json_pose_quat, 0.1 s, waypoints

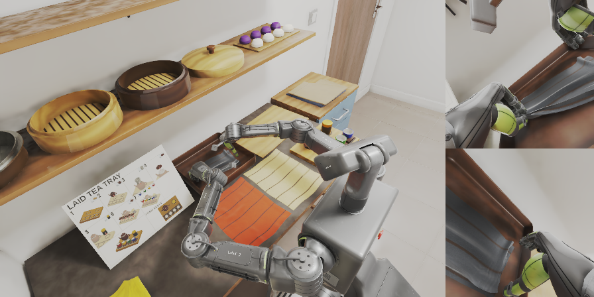R 649 -157 66, -6 -26 -96, 96 -27 1, 91, tips 15 -6 124, 21 100 126, 4 99 126, -13 100 122, -27 99 105. L 653 56 48, 41 -6 -91, -90 15 -41, 0, tips 15 -33 124, 21 -47 124, 5 -46 125, -13 -47 122, -28 -49 109. Base. Camera -55 533 939, 56 -50 -66, -73 -67 -11
{"right": {"position": [0.649, -0.157, 0.066], "rotation": [0.084, 0.791, 0.597, -0.103], "gripper": 0.091, "thumb": [0.015, -0.006, 0.124], "index": [0.021, 0.100, 0.126], "middle": [0.004, 0.099, 0.126], "ring": [-0.013, 0.100, 0.122], "little": [-0.027, 0.099, 0.105]}, "left": {"position": [0.653, 0.056, 0.048], "rotation": [0.139, -0.630, 0.747, -0.159], "gripper": 0.000, "thumb": [0.015, -0.033, 0.124], "index": [0.021, -0.047, 0.124], "middle": [0.005, -0.046, 0.125], "ring": [-0.013, -0.047, 0.122], "little": [-0.028, -0.049, 0.109]}, "base": [0.000, 0.000, 0.000]}

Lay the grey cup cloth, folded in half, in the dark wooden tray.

{"right": {"position": [0.649, -0.156, 0.066], "gripper": 0.090, "thumb": [0.015, -0.007, 0.124], "index": [0.021, 0.099, 0.126], "little": [-0.028, 0.100, 0.105]}, "left": {"position": [0.651, 0.055, 0.045], "rotation": [0.141, -0.629, 0.747, -0.162], "thumb": [0.017, -0.047, 0.119], "index": [0.020, -0.039, 0.121], "middle": [0.005, -0.042, 0.123], "ring": [-0.013, -0.048, 0.121], "little": [-0.028, -0.050, 0.109]}, "base": [0.000, 0.001, 0.000]}
